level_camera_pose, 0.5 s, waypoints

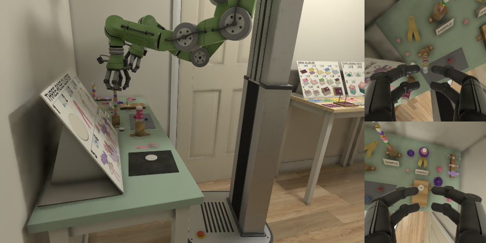R -282 162 1260, -42 91 4, -40 -22 89, 22, tips 18 -19 131, 18 19 131, -18 19 131, -18 -19 130. L -268 218 992, 0 100 0, 28 0 96, 19, tips 18 18 131, 18 -18 131, -18 -18 131, -18 17 131. Base. Camera 378, 1 33 94, 100 -4 0
R429541565458591504460478589022t500500500i500500500m500500500r500500500 L433554498500600500528500596019t500500500i500500500m500500500r500500500 B500500500

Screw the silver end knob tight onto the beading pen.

Rr500501500 L432554502501600500427501568019m500501500
